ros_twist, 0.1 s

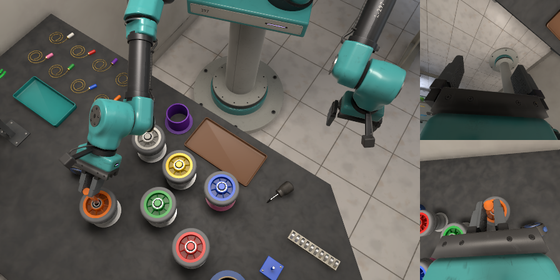R 991 -226 191, 77 -14 -62, -18 -98 0, 17. L 642 374 199, 0 0 -100, 0 -100 0, 94. Camera 1170 122 1032, -41 -10 -91, -26 97 1

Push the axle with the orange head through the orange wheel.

right_twist: {linear: {x: -0.008, y: -0.005, z: -0.023}, angular: {x: 0.00, y: 0.00, z: 0.00}}
right_gripper: {position: 0.011}
left_twist: {linear: {x: 0.000, y: 0.000, z: 0.000}, angular: {x: 0.00, y: 0.00, z: 0.00}}
left_gripper: {position: 0.094}
